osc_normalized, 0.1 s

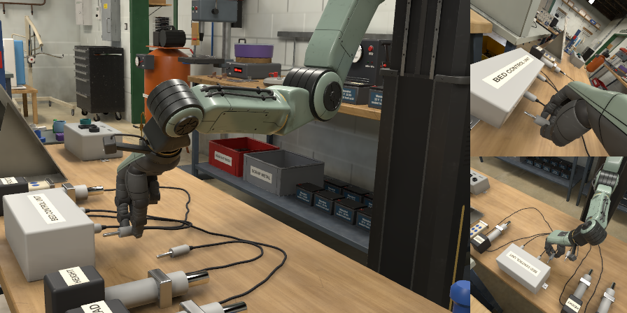R 643 30 54, 5 -1 -100, -3 -100 1, 9, tips 19 41 149, 31 70 151, 7 68 150, -13 51 67. Base. Camera 927 903 397, -47 -85 -23, -88 48 3

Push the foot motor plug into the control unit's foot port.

[0.004, 0.002, -0.004, 0.000, 0.000, 0.000, 1.00, 0.000, 0.000, 0.000, 0.000, 0.000, 0.000, 0.000, 0.000, 0.000, 0.000, 0.000, 0.000, 0.000, 0.000, 0.000]
